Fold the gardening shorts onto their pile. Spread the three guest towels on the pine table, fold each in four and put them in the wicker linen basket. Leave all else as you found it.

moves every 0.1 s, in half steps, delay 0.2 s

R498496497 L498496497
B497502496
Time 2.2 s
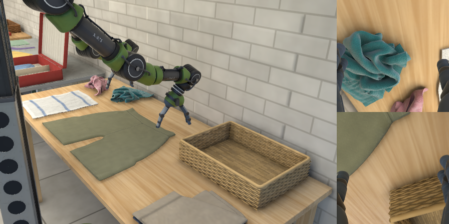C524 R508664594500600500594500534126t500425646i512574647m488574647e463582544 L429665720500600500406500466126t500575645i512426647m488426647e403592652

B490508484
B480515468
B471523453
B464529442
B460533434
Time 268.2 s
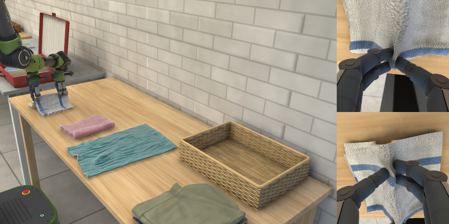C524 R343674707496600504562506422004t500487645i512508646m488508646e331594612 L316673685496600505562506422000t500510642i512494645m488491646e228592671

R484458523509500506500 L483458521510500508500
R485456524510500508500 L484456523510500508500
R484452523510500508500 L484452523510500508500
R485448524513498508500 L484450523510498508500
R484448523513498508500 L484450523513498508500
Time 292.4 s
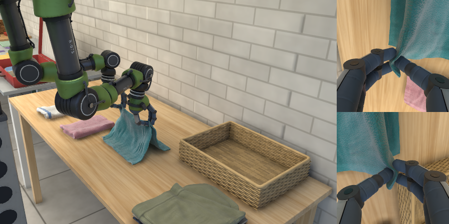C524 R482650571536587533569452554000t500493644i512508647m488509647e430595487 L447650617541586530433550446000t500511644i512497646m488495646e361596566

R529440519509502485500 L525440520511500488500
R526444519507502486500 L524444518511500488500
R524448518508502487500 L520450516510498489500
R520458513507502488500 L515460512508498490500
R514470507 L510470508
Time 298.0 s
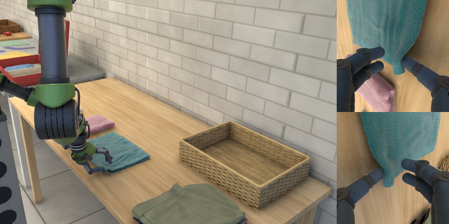C524 R438683533555571544555430545033t500474645i512524646m488524646e431589442 L401683580555571544445570456033t500526646i512476646m488476646e307584560

R479484483496500505500m500499500 L479484483494502506500
R475480480494500509500t500501500 L474480479494500509500
R475480480494500509500 L476480478494500509500
R481486486494500506500 L483484485
hold
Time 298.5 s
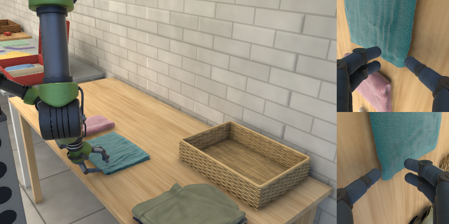C524 R434681530553574542558433546033t500475645i512524646m488524646e434588440 L397681577553574542442567454033t500525645i512475646m488475646e304582564

R496496498
L500498500
hold
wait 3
L502498499
hold
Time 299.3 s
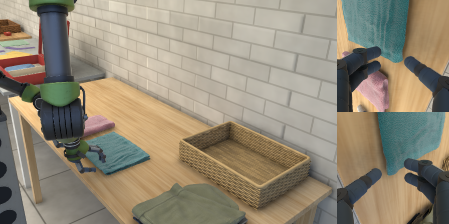C524 R432680529551576541559435548032t500475645i512524646m488524646e434588440 L395680575551575541441566453033t500525645i512475646m488475646e303581565

hold
hold
R506492506499504503500t500495500i500505500m500505500 L503494501497498499500t500505500i500495500m500495500
R512486511501508504500t500492500i500508500m500508500 L503488501494494502500t500508500i500493500m500493500
R519480518501512509500 L506482501491490501500
R524478522500516512500 L507480500488486503500
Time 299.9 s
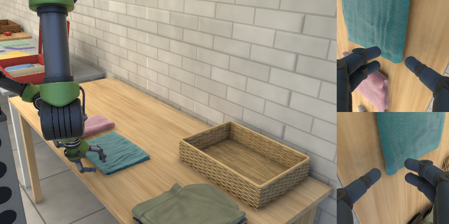C524 R433679530551576540560435547039t500471645i512528647m488528646e433588440 L395679575551576541442565451040t500529645i512472646m488472646e303581564

R528474527502520513500 L510476501485482503500
R532470531501522516500 L512474500483478504500
R536468536502524518500 L514470500482476502500
R538466540504528521500 L516470499479474502500
R538468544505528523500 L516472499477472501500
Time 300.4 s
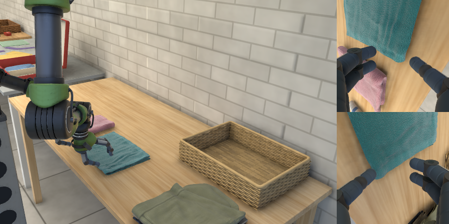C524 R439674535548581533573442537048t500467645i512532647m488532646e424589442 L397675575544581539448558437048t500533645i512468646m488468646e304582557

R538472544505530523500 L517476496477470501500
R537480545505530523500 L518482495477470501500
R534486545505530526500 L520488494477470501500
R531492544505530526500 L520492494476470499500
R529494543505530526500 L521496491476468499500
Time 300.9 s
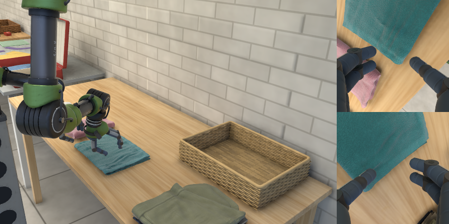C524 R446669544540588527588455517048t500467645i512532647m488532646e417592451 L400670575535588533463545419048t500533645i512468646m488468646e309584551

R525498546504530524500 L521498489477468501500
R522500548504530524500 L523500485477466501500
R518500550504532524500 L525500484477466501500
R517502551503532522500 L527502482478466500500
R517502551500534522500 L528502481479466502500
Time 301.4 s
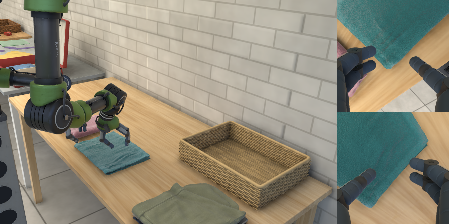C524 R451669554529593522596472496048t500467645i512532647m488532646e418595464 L405671572528593525484530406048t500533645i512468646m488468646e314587549

R515504552499534520500 L529502479479466502500
R512504552499534520500 L528504477481464503500
R508506552499534520500 L528506477482464502500
R506506553498534518500 L528506477483464504500
R505508552495534518500 L528508477483464504500
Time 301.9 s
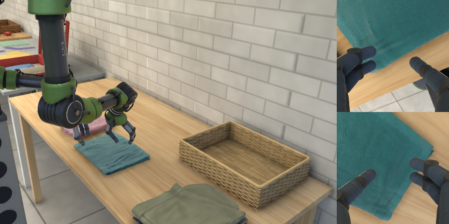C524 R454671565519597515595486472048t500467645i512532647m488532646e424596476 L411672568521596518509516402048t500533645i512468646m488468646e319589552

R504510550495534515500 L528508477484464505500
R502510547495534515500 L528510477484464505500
R501512545495534515500 L525512476486464507500
R500512540494532513500 L525512479486464507500
R498514537494530513500 L520514480486466507500
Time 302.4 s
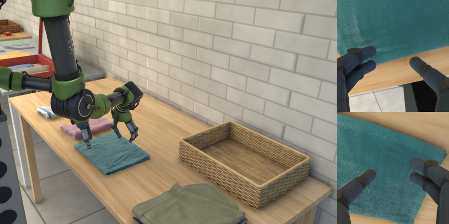C524 R455673575511599508587495451048t500467645i512532647m488532646e428596485 L416674563514598512532507406048t500533645i512468646m488468646e323591554

R498516533495528511500 L520514482487468506500
R497518528495526511500 L516516485490470507500
R496522524497524509500 L513520487490472507500
R498532518497520507500 L511530491491476508500
R497542514498518504500 L509540492491480508500
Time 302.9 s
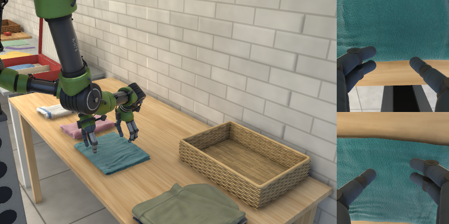C524 R454678583502600502574500432048t500467645i512532647m488532646e432594495 L421678559506600504556501417048t500533645i512468646m488468646e328592557

R497544509497514502500 L506542494493484507500
R496538508497512502500 L506538494496486505500
R497524502 L501524494498492504500
hold
R499502498
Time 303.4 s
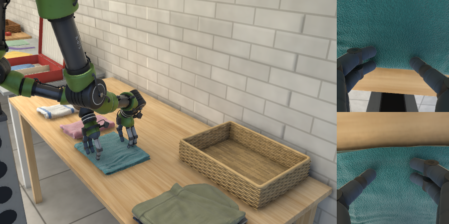C524 R454687586500600499566500425048t500467645i512532647m488532646e435592501 L422687558500600500565500424048t500533645i512468646m488468646e333594559

hold
L499498498
hold
R499498498 L499500498
R499500498 L499502498
R499502498 L499502498
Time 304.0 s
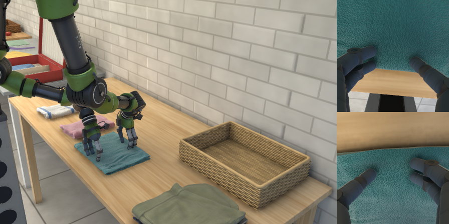C524 R454687586500600500566500425048t500467645i512532647m488532646e435592502 L422687558500600500565500424048t500533645i512468646m488468646e334594559

L499502498
L499502498
R499500498 L499502498i500500501m500500501
hold
R499502498 L499502498
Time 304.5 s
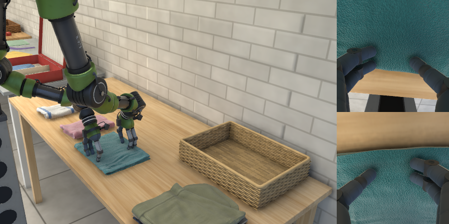C524 R454688586500600499566500425048t500467645i512532646m488532646e435592502 L422688558500600500565500424048t500533645i512468646m488468646e334594559

Rm500500501
Ri500499500 Lm500499500
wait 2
Rt500505500i500495500m500495500 Lt500495500i500505500m500505500
hold
Rm500495500 Li500505500
Rt500505500i500495500m500494500 Lt500495500i500505500m500505500
Rt500505500 Li500505500m500505500
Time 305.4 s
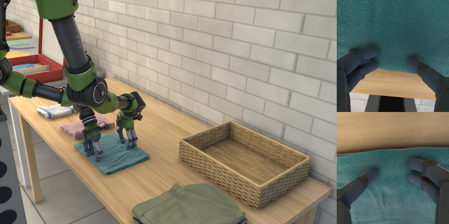C524 R454688586500600499566499425041t500471645i512529646m488529647e435592502 L422688558500600500565500424041t500529645i512471647m488471646e334594559

Ri500495500m500494500 L497504499t500495500i500505500m500505500
Rt500505500i500496500m500494500 Lt500495500i500505500m500505500
Rt500505500i500496500 L499502498i500505500m500505500
Rt500505500i500496500m500494500 Lt500495500i500505500
Rt500505500i500496500m500494500 Lt500495500i500505500m500505500
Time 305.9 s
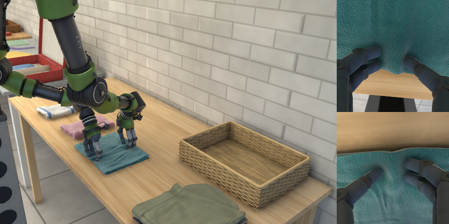C524 R454688586500600499566499425030t500477645i512524646m488523647e435592502 L422688558500600500565500424030t500524645i512476647m488477646e334594559

R499502498t500505500i500496500m500494500 Li500505500
Rt500505500i500496501m500494500 Lt500495500i500505500m500504500
Rt500505500i500496501m500494500 Lt500495500i500505500m500504500
R499500498t500505500i500496501m500494500 Lt500495500i500505500m500504500
Rt500505500i500495500m500494500 Lt500495500i500505500m500504500
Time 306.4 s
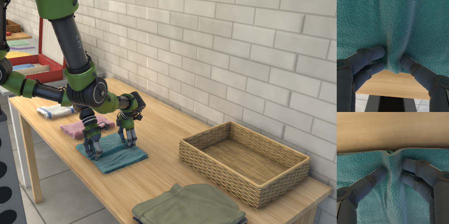C524 R454688586500600499566500425019t500483646i512520647m488518647e435592502 L423688558500600500565500424019t500518645i512481647m488481646e334594559

Rt500506500i500494500m500493500 L496504498t500495500i500505500m500504500
Rt500506499i500494499m500493499 Lt500495500i500506500m500505500
Rt500507499i500494499m500492499 L496502498t500499500
Rt500502500i500494500m500497499 Li500501499m500505500
R499500498t500501499i500494500m500498499 Lt500499499m500505500
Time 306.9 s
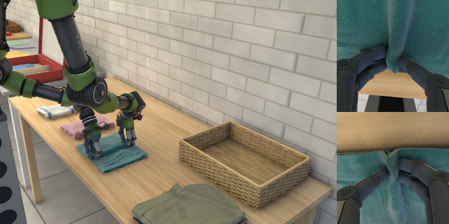C524 R454688586500600499566500425010t500487646i512515647m488513648e435592502 L423688558500600500565500424013t500515646i512484647m488485647e334594559

Ri500494500 Lm500506500
Ri500492499 Lm500506499
Ri500497499 Lm500504499
Rt500512495i500490496m500490496 L497504499t500489496i500507498m500508497
Rt500522489i500483491m500483492 Lt500479490i500515495m500516493
Rt500528484i500478488m500477489 Lt500473485i500520491m500521489
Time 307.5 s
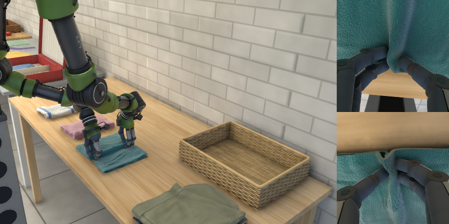C524 R454688586500600499566500425009t500486646i512511648m488513647e435592502 L422688558500600500565500424012t500515646i512484646m488488647e334594559

Rt500526485 L496502498t500475486i500518492m500520490
R499500498i500479490
R499502498 L496502498
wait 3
R499494498501502502500 L497498499
R499488498 L497490499
R499480498501504502500 L496482501500502500500
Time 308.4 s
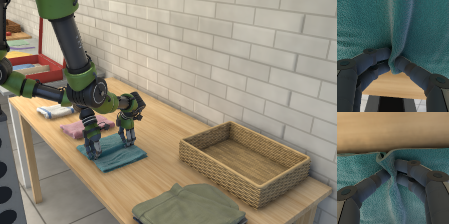C524 R454688586500600500566500425004t500489644i512510646m488511646e435592502 L423688558500600500565500424004t500511644i512489645m488491646e334594559

R497474499503504501500 L494474499501504502500
R498466501503504501500 L494468499
R497460502504504502500 L497462499503504501500
R497458502 L497458502503504501500
R497456502504504502500 L493456504504504502500
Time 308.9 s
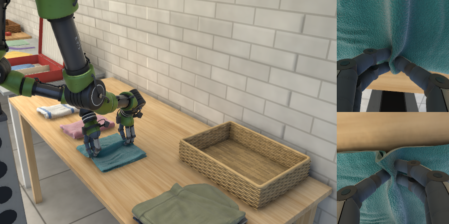C524 R454683586499600501564502423004t500489644i512510646m488510646e434593499 L422683559499600500564501423003t500510644i512489644m488491646e332594558

R493456507505504504500 L491456508503504505500
R490456511505502504500 L487458513506502506500
R485458514505502504500 L484458515506502506500
R483460518508502504500 L482460519507500507500
R483460521508502504500 L479460523507500507500
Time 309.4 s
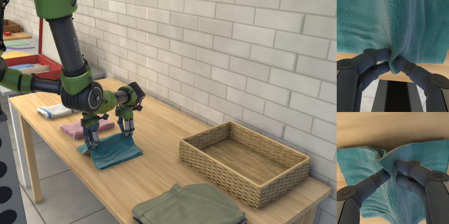C524 R452674588496600504562506422004t500489644i512510646m488510646e432594496 L420674561497600504562505422003t500510644i512489644m488491646e329593558

R481460522509500506500 L478462524507500507500
R481458522509500506500 L479460523509500506500
R481458522509500506500 L481460522509500506500
R482456519509500506500 L478456521510500508500
R480452520509500506500 L478454521510500508500
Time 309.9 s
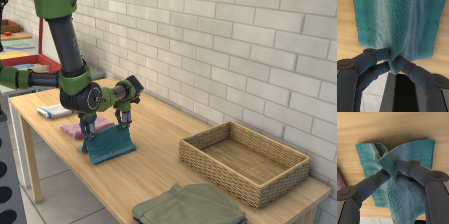C524 R448666593492599510561513422003t500489644i512509646m488510646e431594495 L416666566492599509562512422003t500510644i512489645m488491646e327592556

R480450520510500508500 L477450523512498507500
R481450522510498508500 L478450524512498507500
R483452521511498510500 L479454523513498508500
R485458517513498508500 L483460518513498508500
R490470511513498508500 L488470510513498508500
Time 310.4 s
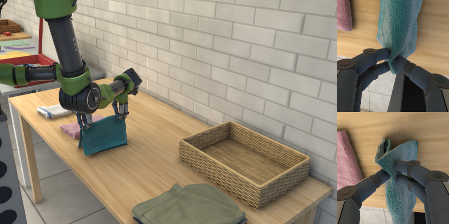C524 R444656598487598517561521424003t500489644i512509646m488510646e431594495 L411657572487598517561521424003t500510643i512489645m488490646e324591555

R497484502510498508500m500481491 L495482503510498508500
R506500491508500509500 L505500489508500509500
R515514478507502507500 L516516477507502510500t500478488m500520490
R522526469507502507500 L522526469505504508500
R526530464507504507500 L526530464505504508500
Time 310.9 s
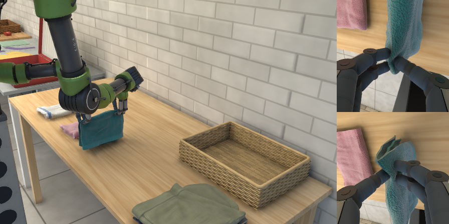C524 R444654598481595523560530426003t500489644i512509646m488510646e431594493 L411655572481595524560530426003t500510643i512489645m488490646e326592557

R526530464507502507500 L526530464506502506500
R526528466507502507500 L525528465507500507500
R524526467508500504500 L523526466506500506500
R524524467508500504500 L524524467506500506500
R524524467508500504500 L524524467506500506500
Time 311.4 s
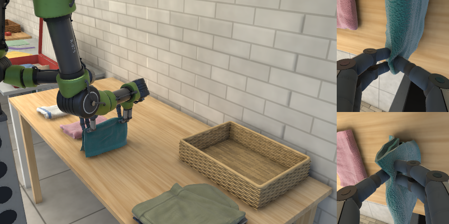C524 R449660592477593528557536426003t500489645i512509646m488510646e431595490 L416661566476593528558537427003t500509643i512489645m488490646e332594561

R524524467508500504500 L524524467508500504500
R524524467508500504500 L523522466508500504500
R523524466508500504500 L525522465507500503500
R525522465 L523522466505500504500
R526522466505500504500 L525522465505500504500
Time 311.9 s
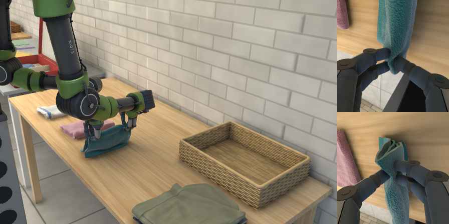C524 R454666585474591533556542429003t500489645i512509646m488509645e431595487 L421666560473590533556543429003t500509643i512489645m488490646e341595563

R524522467506500506500 L524522467505500504500
R524522467506500506500 L526522466505498504500
R524522467506500506500 L524522467506498506500
R524522467505500504500 L523522466506500506500
R524522467506498506500 L523522466506500506500
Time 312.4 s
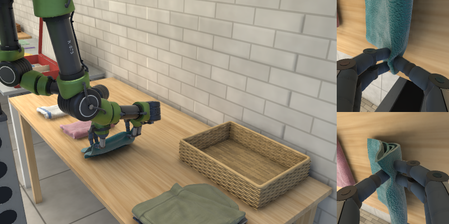C524 R460672578471588538554548431003t500489645i512509646m488509645e433595486 L427672552469588537555548432002t500509643i512489645m488490646e352596562

R526520466508498504500 L525520465506500506500
R526520466508498504500 L526520466508500504500
R526520466506500506500 L525520465
R524520467506500506500 L523520466505500504500
R524520467505500504500 L523520466505500504500
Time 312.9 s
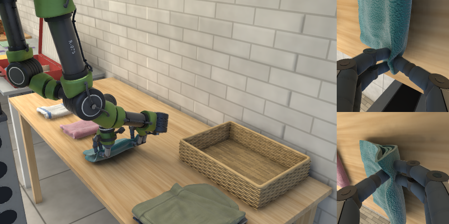C524 R465677571467585542553553434003t500489645i512509646m488509645e436595487 L433677545466584542553554434002t500509643i512489645m488490646e364596559

R522518469505500504500 L524518467505500504500
R521518470505500504500 L521516470504500502500
R519514474505500504500 L519514474504500502500
R516512477 L515512478
R512508482504500502500 L512510482503500501500
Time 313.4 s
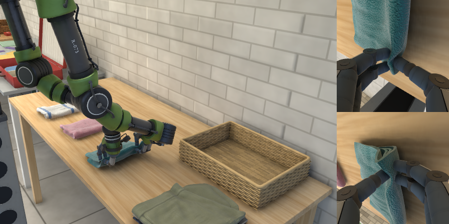C524 R470681565464582545551558436003t500489645i512508646m488509645e442594489 L438681539464582544551558436002t500509643i512488645m488490646e374594554

R510506486 L509506485
hold
L501500494500500500500
R499496498 L497498499
hold
